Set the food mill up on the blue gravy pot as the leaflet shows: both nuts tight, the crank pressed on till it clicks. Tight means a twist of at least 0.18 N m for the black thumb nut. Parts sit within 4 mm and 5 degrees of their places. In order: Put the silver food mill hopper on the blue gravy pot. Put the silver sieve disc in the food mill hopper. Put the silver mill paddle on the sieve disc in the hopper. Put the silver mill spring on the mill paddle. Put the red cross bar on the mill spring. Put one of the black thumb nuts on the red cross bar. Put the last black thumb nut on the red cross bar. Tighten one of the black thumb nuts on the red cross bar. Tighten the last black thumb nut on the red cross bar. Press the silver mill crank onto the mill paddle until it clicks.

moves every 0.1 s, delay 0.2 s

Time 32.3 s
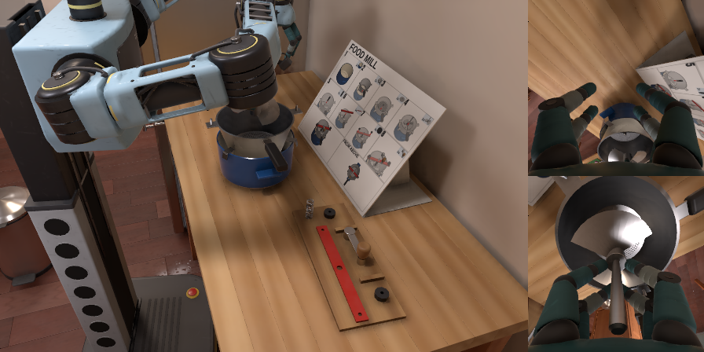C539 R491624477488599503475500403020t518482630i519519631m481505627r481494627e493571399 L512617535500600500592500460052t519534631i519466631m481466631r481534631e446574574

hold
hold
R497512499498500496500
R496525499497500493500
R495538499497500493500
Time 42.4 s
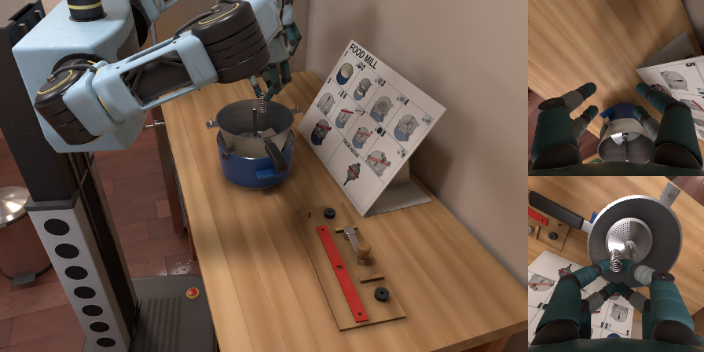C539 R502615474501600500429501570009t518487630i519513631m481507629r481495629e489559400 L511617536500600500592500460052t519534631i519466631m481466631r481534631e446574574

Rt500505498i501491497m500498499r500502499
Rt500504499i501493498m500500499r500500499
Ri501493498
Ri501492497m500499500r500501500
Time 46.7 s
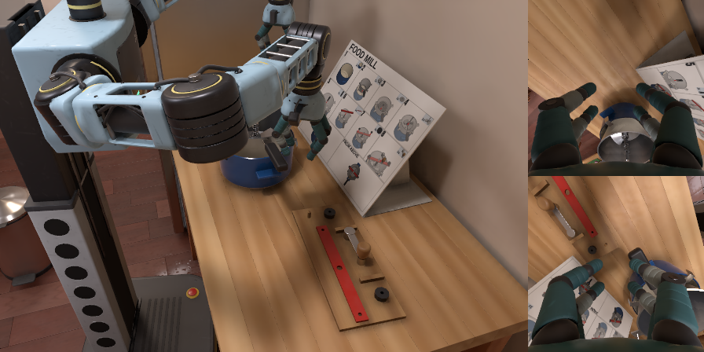C539 R523629423499600501403499523034t518475631i519525631m481525631r481475631e481571358 L511617535500600500592500460052t519534631i519466631m481466631r481534631e446574574

R527538427499480499500t500501500i500498500m500498500r500501500
R527541427499480499500i500499500m500499500
R527541429499480499500
R525541434498481499500i500501500
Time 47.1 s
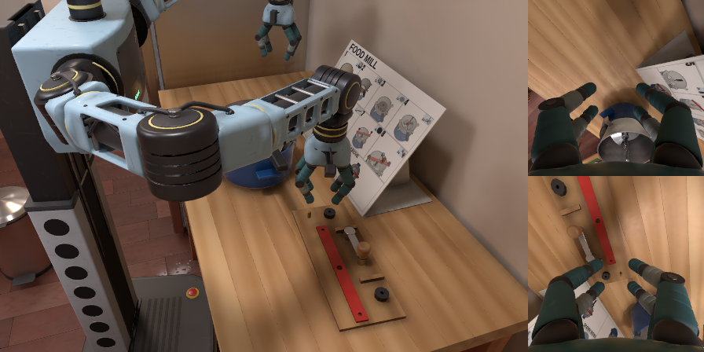C539 R532640400500600501400500501032t518476631i519524631m481524631r481476631e475577349 L511617535500600500592500460052t519534631i519466631m481466631r481534631e446574574

R522539442498483499500
R515535456499488499500
R510530471499493499500
R504520484
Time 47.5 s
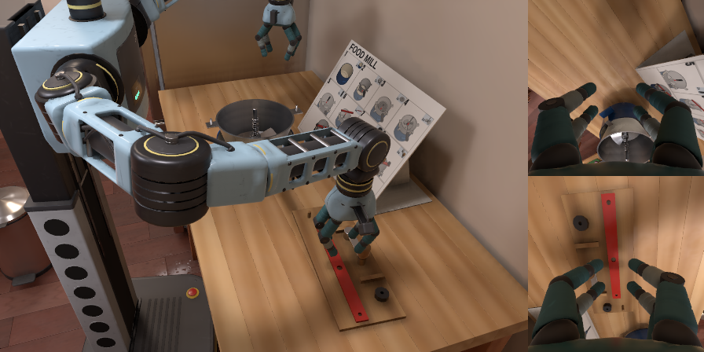C539 R540653381499600501402500482032t518476631i519524631m481524631r481476631e473583346 L512617535500600500592500460052t519534631i519466631m481466631r481534631e446574574

hold
hold
hold
R499500500
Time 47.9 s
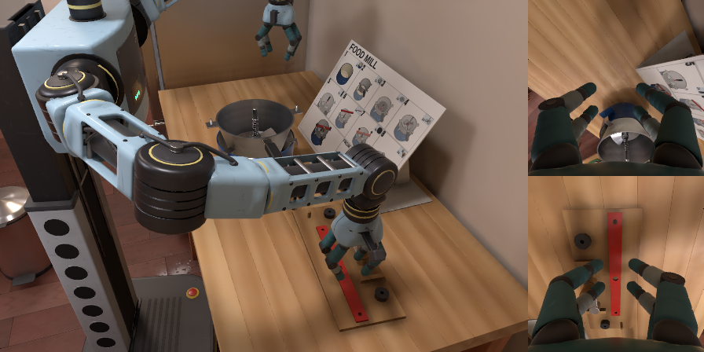C539 R541658377500600500402500479032t518476631i519524631m481524631r481476631e473585346 L512617535500600500592500460052t519534631i519466631m481466631r481534631e446574574

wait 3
R499500501
hold
hold
R499499501
hold
hold
R499512501
R499525501
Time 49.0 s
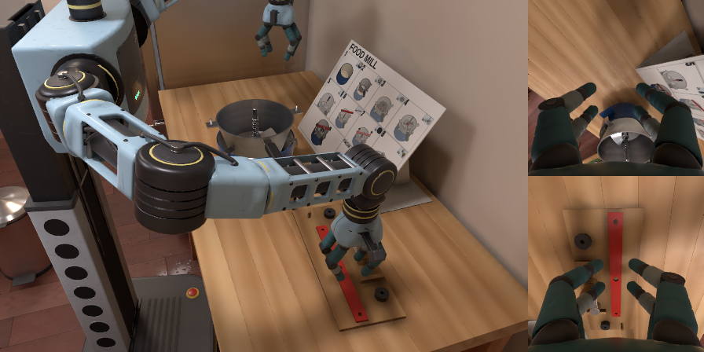C539 R542658377500600500402500480032t518476631i519524631m481524631r481476631e473585347 L512617535500600500592500460052t519534631i519466631m481466631r481534631e446574574

R498533501
R499531500e507507507
R498521500e505506505
Re503503503
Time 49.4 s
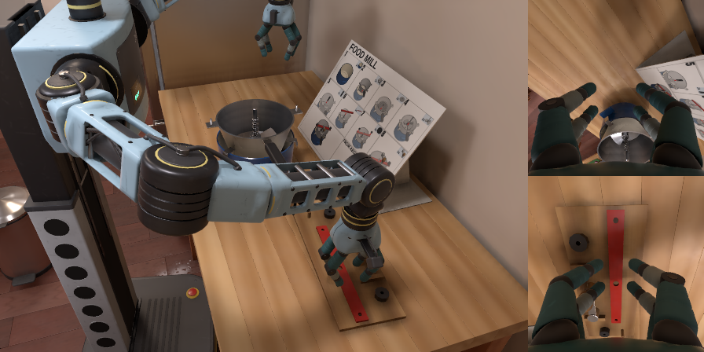C539 R542665378500600500402500480032t518476631i519524631m481524631r481476631e475588348 L512617535500600500592500460052t519534631i519466631m481466631r481534631e446574574

hold
hold
R499500500
hold
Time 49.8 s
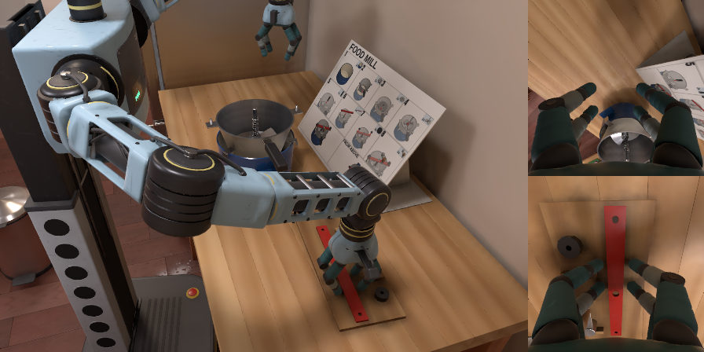C539 R541669378500600500402500479032t518476631i519525631m481524631r481476631e475588348 L512616535500600500592500460052t519534631i519466631m481466631r481534631e446574574

Rt500505500i500495500m500495500r500504500
hold
Rt500505500i500495500m500495500r500504500
Rt500505500i500495500m500495500r500504500
Rt500505500i500495500m500495500r500504500
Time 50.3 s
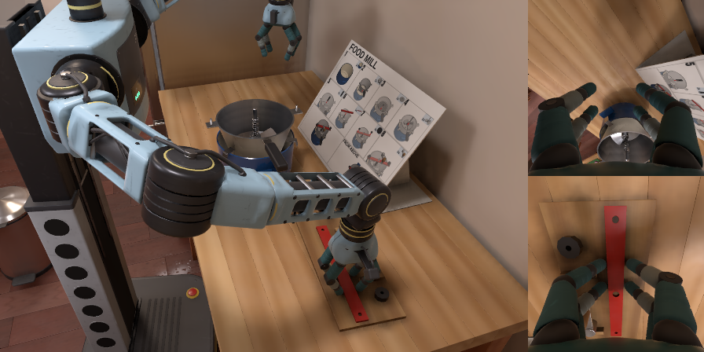C539 R542670378500600500402500479023t518481631i519520631m481520631r481479631e475588348 L512617535500600500592500460052t519534631i519466631m481466631r481534631e446574574

Rt500505500i500495500m500495500r500504500
Rt500500499i500499500m500499500r500504501
Rt500499499r500504500
Rt500504499i500495498m500495498r500502499
Rt500508498i500489496m500489496r500508496
